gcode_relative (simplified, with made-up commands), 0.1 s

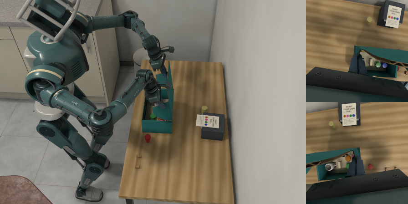R 531 -112 209, 37 3 -93, 11 -99 1, 2. L 530 109 211, 37 -3 -93, -12 -99 -2, 2. Base. Camera 605 -1126 1346, -8 67 -74, 100 9 -3

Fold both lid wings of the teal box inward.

T1 G91 G1 X-3.3 Y1.0 Z-2.4 A0.0 B-1.9 C-1.9 S0.0
T2 G91 G1 X-4.3 Y-1.0 Z-1.5 A-0.4 B-1.9 C2.3 S0.0
